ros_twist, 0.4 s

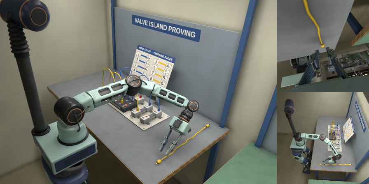R 414 -268 65, -75 -6 -66, 8 -100 -1, 30. Base. Camera -270 -838 899, 57 67 -48, 77 -64 2

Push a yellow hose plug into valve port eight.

twist: {linear: {x: -0.004, y: 0.001, z: -0.013}, angular: {x: -0.02, y: 0.05, z: 0.00}}
gripper: {position: 0.030}
cmd_vel: {linear: {x: 0.000, y: 0.000}, angular: {z: 0.000}}
